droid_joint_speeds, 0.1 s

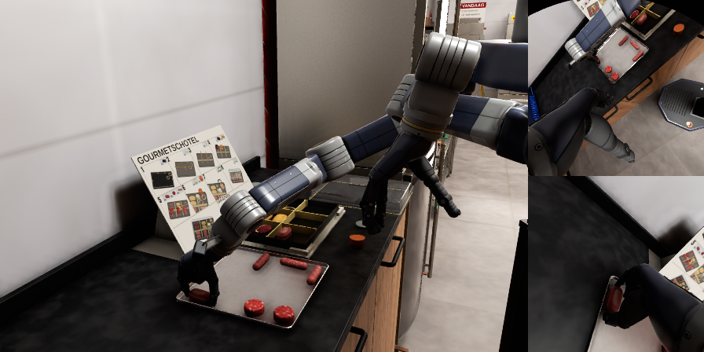R joints -11 68 -71 33 25 -76 85, 668 -16 22, 0 0 -100, 82 -57 0, 34, tips 15 12 125, 15 79 126, 6 44 70, -10 40 62, -21 39 56. L joints -61 97 58 125 -100 -114 -100, 303 186 272, -30 22 -93, -76 53 37, 96, tips 15 12 123, 21 -106 124, 4 -106 125, -13 -107 122, -28 -104 102. Torso joints 670. Base. Camera 567 792 549, -5 -95 -31, -100 6 -3

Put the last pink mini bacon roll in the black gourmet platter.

[0.00, 0.00, 0.00, 0.00, 0.00, 0.00, 0.00, 0.81, -0.001, 0.013, -0.009, -0.005, -0.013, -0.009, 0.000, 0.000, 0.000, 0.000, 0.000, 0.000, 0.000, 0.000, 0.000, 0.00, 0.00, 0.00, 0.00, 0.00, 0.00, 0.00, 0.00, 0.000, 0.000, 0.000, 0.000, 0.000, 0.000, 0.000, 0.000, 0.000, 0.000, 0.000, 0.000, 0.000, 0.000, 0.000, 0.000, 0.000, 0.000, 0.00]
